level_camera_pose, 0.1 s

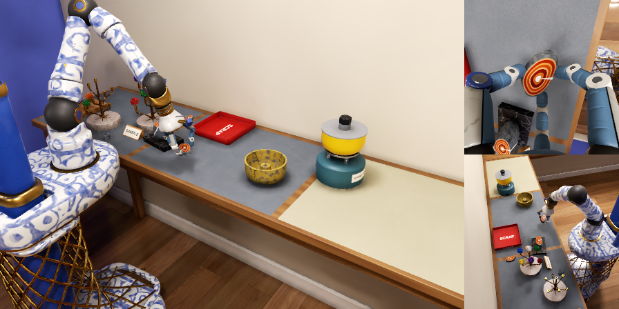R -199 701 1282, 27 96 7, -87 27 -41, 45, tips 0 -33 146, 24 15 145, -25 15 146. Base. Camera 1631, -2 50 87, 100 3 0
R450675571527596507413527459045t500500500i500500500m500500500 B500500500

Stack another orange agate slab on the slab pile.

R450675571527596507413527459030t500508498i497496499m505494498
